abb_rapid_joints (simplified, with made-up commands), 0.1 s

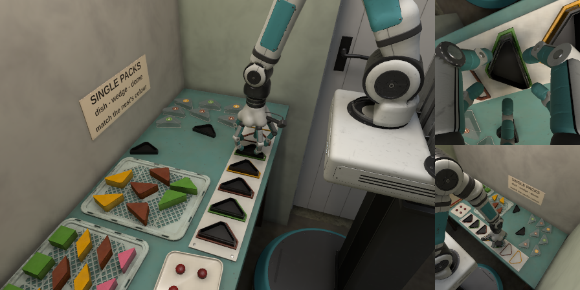R joints 7 21 141 0 17 -21, 381 -39 52, 0 0 -100, 97 26 0, 71, tips 0 -44 146, 41 -14 146, 26 35 146, -25 35 147, -41 -14 147. Torso joints 717. Base. Camera 234 736 662, 26 -74 -62, -94 -33 0
MoveAbsJ [6.9,21.5,141.2,-0.5,17.4,-21.4], v10, fine, tool0;
g_MoveTo 71.0;
Set_thumb [0.0,-43.6,146.5];
Set_index [41.3,-13.6,146.3];
Set_middle [25.5,35.3,146.5];
Set_ring [-25.4,35.2,146.5];
Set_little [-41.1,-13.7,146.5];
Set_torso [716.9];
Set_base [0.0,0.0,0.0];

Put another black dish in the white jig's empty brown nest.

MoveAbsJ [5.1,22.0,137.1,-0.5,20.9,-19.9], v200, fine, tool0;
g_MoveTo 85.6;
Set_thumb [0.0,-51.2,146.7];
Set_index [48.6,-15.4,146.3];
Set_middle [30.2,40.9,146.5];
Set_ring [-30.0,41.3,146.5];
Set_little [-48.3,-15.5,146.8];
Set_base [-0.1,-0.1,0.0];
